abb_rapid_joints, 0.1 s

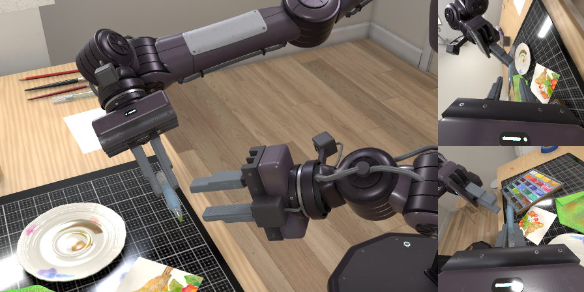R joints 70 -15 61 26 -43 -101 -43, 677 -5 147, -11 81 -58, 96 -6 -27, 12. L joints 40 44 -44 101 -29 -15 -31, 644 67 164, 69 -63 -36, -24 26 -93, 36. Torso joints 625. Camera 843 533 622, -34 -73 -59, -91 42 0
T_ROB_R: MoveAbsJ [69.7,-14.5,60.9,26.0,-43.1,-101.2,-43.2], vmax, fine, tool0;
T_ROB_R: g_MoveTo 12.3;
T_ROB_L: MoveAbsJ [40.0,43.9,-43.8,101.3,-29.4,-14.5,-30.6], vmax, fine, tool0;
T_ROB_L: g_MoveTo 35.8;
Set_torso [625.2];

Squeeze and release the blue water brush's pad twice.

T_ROB_R: MoveAbsJ [69.8,-14.4,60.9,25.8,-43.0,-101.2,-43.3], vmax, fine, tool0;
T_ROB_R: g_MoveTo 8.0;
T_ROB_L: MoveAbsJ [41.5,41.3,-45.0,98.4,-29.3,-15.0,-32.1], vmax, fine, tool0;
T_ROB_L: g_MoveTo 26.8;
